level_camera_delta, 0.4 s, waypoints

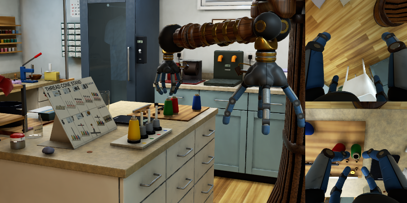R 88 359 2413, 0 100 0, -92 0 -38, 59, tips 0 -39 179, 39 0 179, 0 39 179, -39 0 179. L 335 278 1266, 0 100 0, 18 0 98, 195, tips 0 110 179, 110 0 179, 0 -110 179, -110 0 179. Base. Camera 1376, 0 17 99, 100 0 0

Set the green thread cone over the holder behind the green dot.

R501569498500500500501t500499500i500500500m500500500r499500500 L500500500 B500500500
